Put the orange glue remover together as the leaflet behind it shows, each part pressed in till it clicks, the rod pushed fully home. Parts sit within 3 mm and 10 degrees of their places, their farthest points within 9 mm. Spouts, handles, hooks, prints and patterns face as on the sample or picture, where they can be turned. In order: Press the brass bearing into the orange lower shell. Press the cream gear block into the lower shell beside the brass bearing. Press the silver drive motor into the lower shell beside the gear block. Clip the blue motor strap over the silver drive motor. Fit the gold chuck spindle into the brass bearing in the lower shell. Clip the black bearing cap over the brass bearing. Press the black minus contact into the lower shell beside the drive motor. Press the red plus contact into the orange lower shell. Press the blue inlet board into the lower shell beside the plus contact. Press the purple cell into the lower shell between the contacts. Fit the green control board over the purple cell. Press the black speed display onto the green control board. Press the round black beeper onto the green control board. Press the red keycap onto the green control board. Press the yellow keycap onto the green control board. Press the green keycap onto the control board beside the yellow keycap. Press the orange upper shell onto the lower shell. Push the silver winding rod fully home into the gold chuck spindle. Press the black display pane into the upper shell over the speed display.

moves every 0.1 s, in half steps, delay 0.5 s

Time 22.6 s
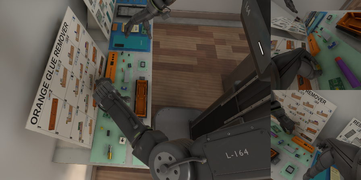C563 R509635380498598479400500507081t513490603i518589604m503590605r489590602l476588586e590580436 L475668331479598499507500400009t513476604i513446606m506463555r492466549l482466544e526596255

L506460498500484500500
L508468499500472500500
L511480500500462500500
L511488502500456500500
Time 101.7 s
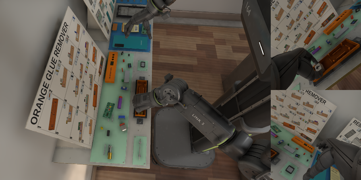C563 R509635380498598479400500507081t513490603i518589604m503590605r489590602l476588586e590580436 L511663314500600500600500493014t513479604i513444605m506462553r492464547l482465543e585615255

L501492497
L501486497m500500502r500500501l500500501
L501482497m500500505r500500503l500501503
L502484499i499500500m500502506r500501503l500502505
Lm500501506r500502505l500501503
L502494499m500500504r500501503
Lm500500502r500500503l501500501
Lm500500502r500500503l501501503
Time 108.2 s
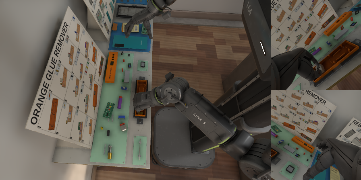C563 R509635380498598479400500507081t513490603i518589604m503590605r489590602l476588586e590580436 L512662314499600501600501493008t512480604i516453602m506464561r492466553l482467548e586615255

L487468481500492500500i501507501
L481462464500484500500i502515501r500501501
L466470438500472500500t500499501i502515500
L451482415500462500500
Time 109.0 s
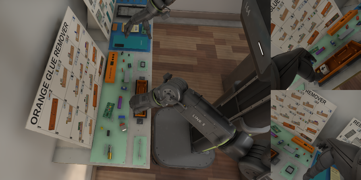C563 R509635380498598479400500507081t513490603i518589604m503590605r489590602l476588586e590580436 L509659309500600500600500500020t512483604i512436606m506463562r492466555l482467549e586615255

L471506449498476501500
L485504469
hold
L500500494500498500500
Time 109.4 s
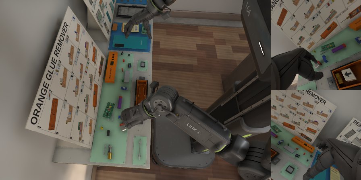C563 R509635380498598479400500507081t513490603i518589604m503590605r489590602l476588586e590580436 L500659296500600500598500521019t512482605i513439606m506463562r492467556l482467549e584615254

hold
hold
hold
hold
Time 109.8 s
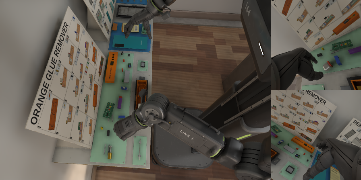C563 R509635380498598479400500507081t513490603i518589604m503590605r489590602l476588586e590580436 L495660288500600500594500533019t512482605i513439606m506463562r492467556l482467549e581616254

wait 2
L500500500
L499502504
L495506515
L493512523
L493518523501502502500
L496524518
L498528511
L499528504
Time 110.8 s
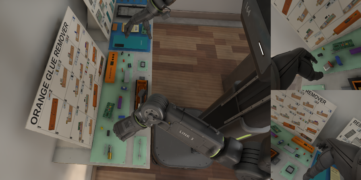C563 R509635380498598479400500507081t513490603i518589604m503590605r489590602l476588586e590580436 L495660288500600500594500534019t512482605i513439606m506463562r492467556l482467549e581616254

L503520501500500500500
L502512499
hold
L501502497
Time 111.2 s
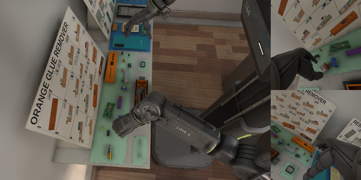C563 R509635380498598479400500507081t513490603i518589604m503590605r489590602l476588586e590580436 L494662291500600500594500533019t512482605i513439606m506463562r492467556l482467549e580616257

hold
hold
hold
Lt500496500i500504500
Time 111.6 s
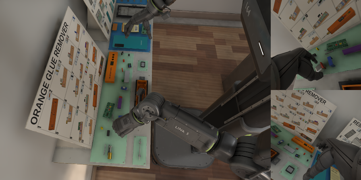C563 R509635380498598479400500507081t513490603i518589604m503590605r489590602l476588586e590580436 L494666292500600500594500533019t512482605i513439606m506463562r492467556l482467549e579616258

Lt500494500i500507500
Lt500494500
Lt500494500i500507500
Lt500494500i500507500
Lt501495498i501506498
Lt501490496i502511496m500500498r500500498l501500499
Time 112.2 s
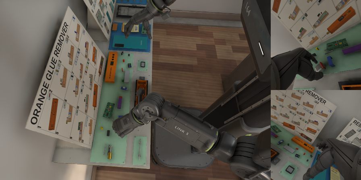C563 R509635380498598479400500507081t513490603i518589604m503590605r489590602l476588586e590580436 L493666292500600500594500533017t512481605i513440606m506463562r492467556l482467549e579616258

Lt502485495i503515494m500500497l501500498
Li502513495r500500497
Lt501485496i502513496m500500497l501500498
Lr500500498l500500498
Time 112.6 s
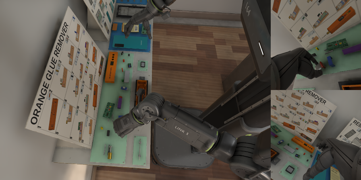C563 R509635380498598479400500507081t513490603i518589604m503590605r489590602l476588586e590580436 L493666292500600500594500533009t512476606i512446607m506463562r492467556l482467549e579616258

Lm500500497r500500498
hold
Li502514495m500500497r500500498l500500498
hold
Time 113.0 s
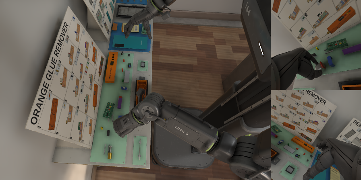C563 R509635380498598479400500507081t513490603i518589604m503590605r489590602l476588586e590580436 L493667292500600500594500533008t513476604i513447605m506463560r492467553l482467548e579616258

Lt502486496m500500498r500500498
Lm500500498r500499498l500499499
L502496499
L502490499
L502480499
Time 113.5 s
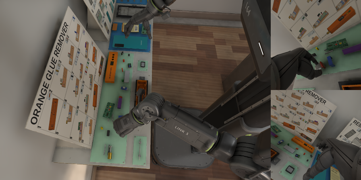C563 R509635380498598479400500507081t513490603i518589604m503590605r489590602l476588586e590580436 L493667292500600500594500533008t512476604i513447605m506463556r492467550l482467545e579616258

L505466502500502500500m500499499r500499499l500499499
L509456507500504500500
L520454527500512500500
L534458548500520500500e510498499
L551470573500530500500r499499499e515498501
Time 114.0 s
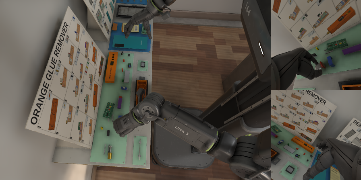C563 R509635380498598479400500507081t513490603i518589604m503590605r489590602l476588586e590580436 L493666292500600500594500533008t513476605i513447605m506463553r492466548l482466544e579616258

L563482595500540500500
L570494605500544500500
L571500607500544500500
L563504590502538499500
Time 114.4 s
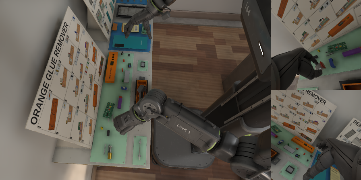C563 R509635380498598479400500507081t513490603i518589604m503590605r489590602l476588586e590580436 L494661293500600500595500531009t513476605i513447605m506462553r492465547l482465543e580616258

L550506571502530499500
L533506546502520499500
L519506525
hold
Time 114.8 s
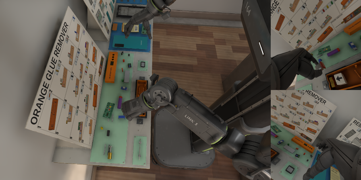C563 R509635380498598479400500507081t513490603i518589604m503590605r489590602l476588586e590580436 L503657306500600500599500513009t513476605i513447605m506462552r491464547l482465543e583616258

hold
hold
hold
hold
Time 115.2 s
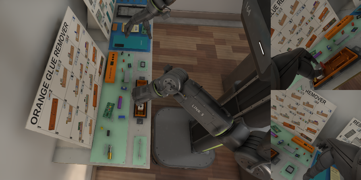C563 R509635380498598479400500507081t513490603i518589604m503590605r489590602l476588586e590580436 L511658319500600500600500496009t513476605i513447605m506462552r491464547l482465543e585616261

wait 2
L501500497
L501502497
L501506497
L501510496
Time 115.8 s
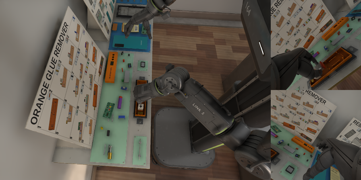C563 R509635380498598479400500507081t513490603i518589604m503590605r489590602l476588586e590580436 L512658320500600500600500494009t513476605i513447605m506462552r491464547l482465543e585616261

L501512496
L501514496
L501516496500502500500
L500516494
L500514494
L502512493
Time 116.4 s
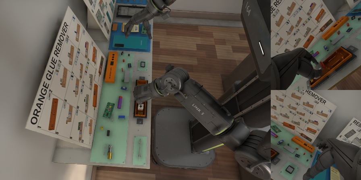C563 R509635380498598479400500507081t513490603i518589604m503590605r489590602l476588586e590580436 L512659320500600500600500494009t513476605i513447605m506462552r491464547l482465543e585616261

L502510495
hold
L501504497
hold
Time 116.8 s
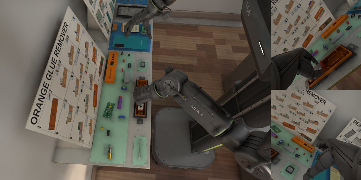C563 R509635380498598479400500507081t513490603i518589604m503590605r489590602l476588586e590580436 L511662320500600500600500493009t513476605i513447605m506462552r491464547l482465543e585616261

hold
hold
Lt502489497i501511497
Lt501496499i500504499
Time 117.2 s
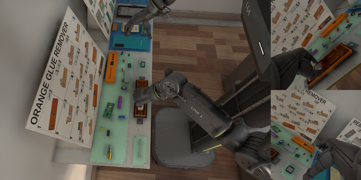C563 R509635380498598479400500507081t513490603i518589604m503590605r489590602l476588586e590580436 L512664319500600500600500493009t513476605i513447605m506462552r491464547l482465543e585616260

Lt500501500i500499500
hold
Lt500502500i501498500
Lt500503500i500497500
Lt500505500i500496500
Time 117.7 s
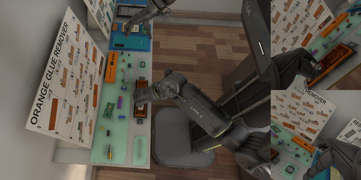C563 R509635380498598479400500507081t513490603i518589604m503590605r489590602l476588586e590580436 L511664319500600500600500493009t513476605i513447605m506462552r491464547l482465543e585616260

Li500495500
Lt500506500
Li500495501
L501498497t499507501i499494501
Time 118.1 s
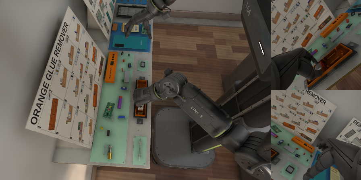C563 R509635380498598479400500507081t513490603i518589604m503590605r489590602l476588586e590580436 L511664319500600500600500493010t513476604i513445605m506462552r491464547l482465543e585616260

L502490499
L500484500t499502501i499494501
L501484502t500498500i500497501m500500501r500500501l500500501
L501488502t500497500i500502500m500501504r500500503l501502502
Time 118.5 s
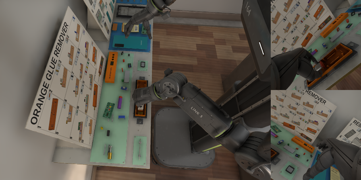C563 R509635380498598479400500507081t513490603i518589604m503590605r489590602l476588586e590580436 L511664319500600500600500493012t513477604i514444605m506462552r491464547l482465543e585616260

Lm500502506r501503504l500501502
Lt500498500m500501506r500501505l500501504
Lm500500505r500500502l500501503
Li500501500m500500504r500500502l500500502
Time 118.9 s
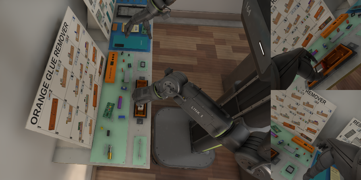C563 R509635380498598479400500507081t513490603i518589604m503590605r489590602l476588586e590580436 L511662320500600500600500493021t512483605i513439606m506462552r491464547l482465543e585616260

Lr500500502l500500501
Ll501500501
Lt500497500i500503500r500500503l501501503
Lt500494500i500506500
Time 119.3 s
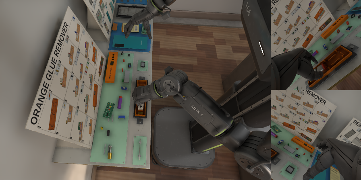C563 R509635380498598479400500507081t513490603i518589604m503590605r489590602l476588586e590580436 L511661320500600500600500493016t512480605i513441606m506464560r492466552l482467547e585616261

Li500506500
Lt500495500i500506500
Lt500495500i500506500
Lt500495500i501506500
Lt500495500i501507500
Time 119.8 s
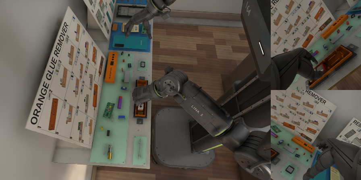C563 R509635380498598479400500507081t513490603i518589604m503590605r489590602l476588586e590580436 L511661320500600500600500493013t513479605i513443606m506464562r492466555l482467549e585616261

Lt500495500i501507500
Lt500495500
Lt500494499
L502502499t500495498i500505498r500500499l500500499
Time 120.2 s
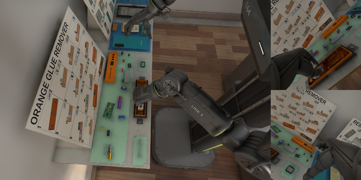C563 R509635380498598479400500507081t513490603i518589604m503590605r489590602l476588586e590580436 L511661320500600500600500493003t513472605i513450606m506464562r492466556l482468550e585616261

L502504499i501506498m500500498r500500497l500500498
L501508497m500500497
L501510497l501500498
L501512497m500500498r500500498l501499498
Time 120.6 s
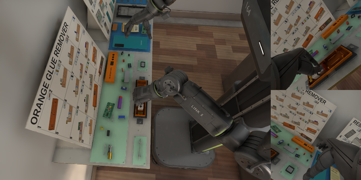C563 R509635380498598479400500507081t513490603i518589604m503590605r489590602l476588586e590580436 L511661320500600500600500493000t513467605i514457605m506464562r492466556l482468550e585616261

Lt501491497i501508497m500500498
L501514497t502487495i502513494m500500498r500500498l500499498
Lm500500497r500500498l500500498
Lt502487495r500500498l500500498
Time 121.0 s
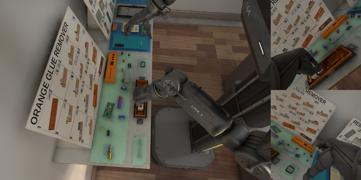C563 R509635380498598479400500507081t513490603i518589604m503590605r489590602l476588586e590580436 L511662320500600500600500493000t512467604i514458605m506464560r492466553l482468548e585616261

L501512496m500500497r500500498l500500498
Li500512495r500499498
Lm500499498l500499499
Lr500499499l500499499
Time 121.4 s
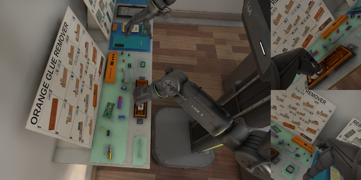C563 R509635380498598479400500507081t513490603i518589604m503590605r489590602l476588586e590580436 L512662320500600500600500493000t512466604i516459605m506464557r492466551l482466546e585616261

L499500498500500500500r500499499
Lt503487496m500499499l500499499
hold
Lr499499499
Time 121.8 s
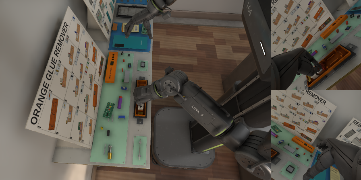C563 R509635380498598479400500507081t513490603i518589604m503590605r489590602l476588586e590580436 L512662320500600500600500493000t511465604i515459605m506463554r492465548l482466544e585616261

hold
Lt503488496i502510496
L501500497m500501501l500500501
Lt503490497i501508497r500500501
